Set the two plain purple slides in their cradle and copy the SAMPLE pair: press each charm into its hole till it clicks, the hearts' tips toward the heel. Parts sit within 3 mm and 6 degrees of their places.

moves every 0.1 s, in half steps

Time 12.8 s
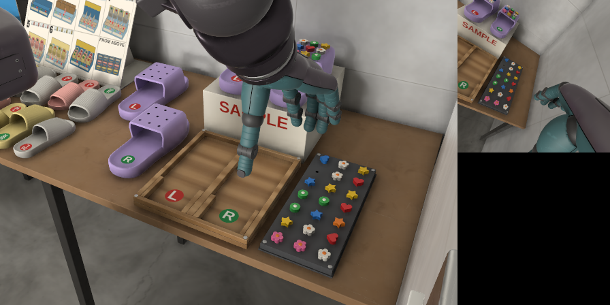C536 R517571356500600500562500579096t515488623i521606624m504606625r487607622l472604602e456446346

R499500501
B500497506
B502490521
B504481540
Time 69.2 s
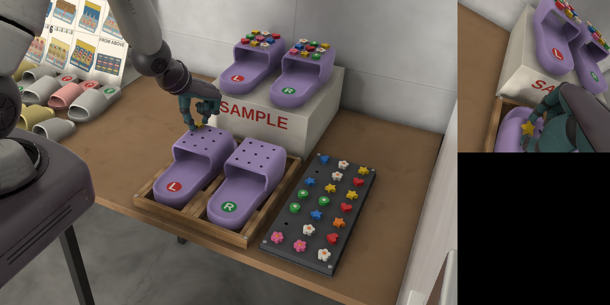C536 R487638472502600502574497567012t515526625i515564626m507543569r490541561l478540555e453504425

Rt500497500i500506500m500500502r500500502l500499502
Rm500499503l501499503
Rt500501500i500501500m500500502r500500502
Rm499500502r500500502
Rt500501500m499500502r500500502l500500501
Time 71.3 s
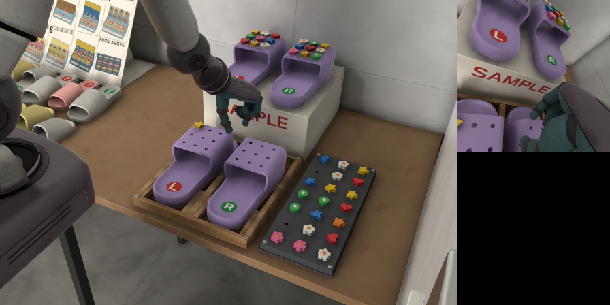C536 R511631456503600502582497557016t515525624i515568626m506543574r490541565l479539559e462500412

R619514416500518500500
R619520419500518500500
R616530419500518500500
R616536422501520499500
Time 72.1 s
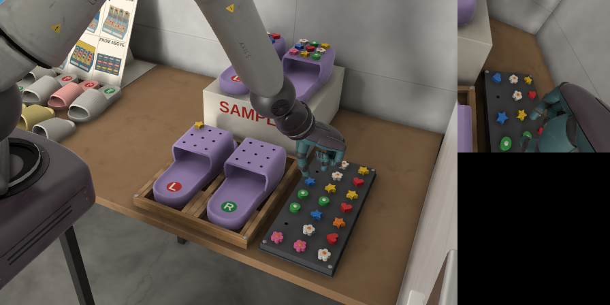C536 R550642430503600501592497538016t515525624i515568626m506543574r490541565l479539559e487513397

R594546434499516499500
R568546450501512499500
R541544470
R517532486
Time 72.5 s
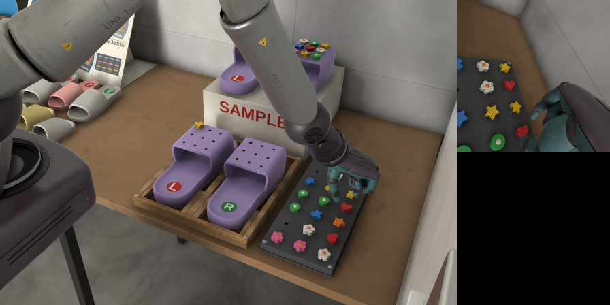C536 R563650421503600501595497531016t515525624i515568626m506543574r490541565l479539559e496523392

hold
hold
hold
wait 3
R494498500
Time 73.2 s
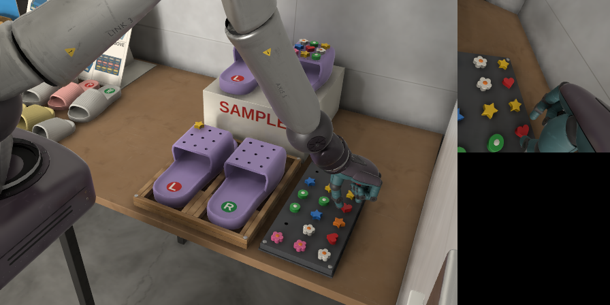C536 R564652421503600501595496531016t515525624i515568626m506543574r490541565l479539559e497525392

hold
hold
hold
hold
R497504500
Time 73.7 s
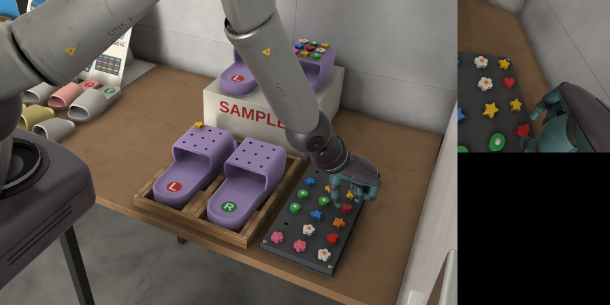C536 R564652421503600501595496531016t515525624i515568626m506543574r490541565l479539559e497525392

R497510500
R497514500
R499514499
R499510499
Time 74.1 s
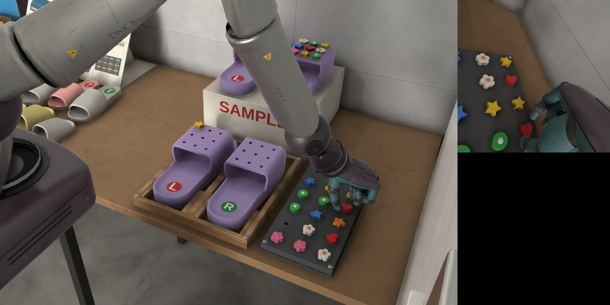C536 R564654421503600501595496531016t515525624i515568626m506543574r490541565l479539559e498526392

R499508499
hold
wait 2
Rt500505500i500494500
hold
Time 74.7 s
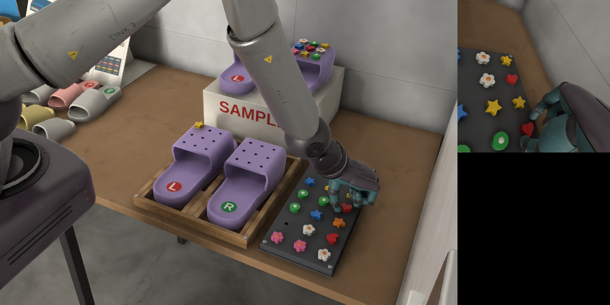C536 R564655421503600501595497531015t515526625i515567626m506543574r490541565l479539559e498527392

Rt500505500i500493500
Rt500505500i501493500
Rt500505500i501493500
Rt500502499i500496499
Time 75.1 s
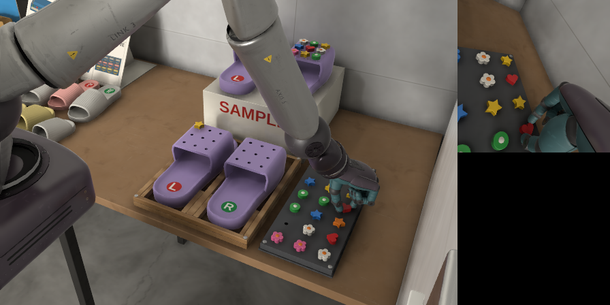C536 R564655421503600501595497531008t515529625i516560627m506544574r490541565l479539559e498527392

Rt500505498i500495498m500500498r500500499l500500499
Rm500500497r500500497l500500497
hold
Rm500500497r500500497
Rm500500497l500501498
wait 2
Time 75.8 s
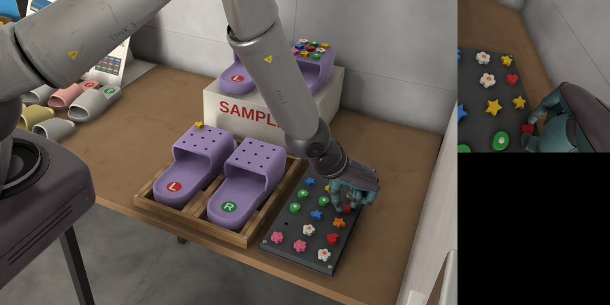C536 R564655421503600501595497531008t515529624i515560626m506544569r490541562l478540555e498527392

R499492499
R499486499
R499478499
R497472500
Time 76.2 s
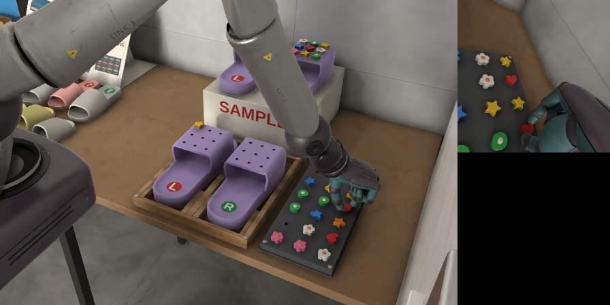C536 R564654421503600501595497531008t515529624i515560626m506544569r490541561l478540555e498526392

R493460504
R486446508
R467430523
R445420538
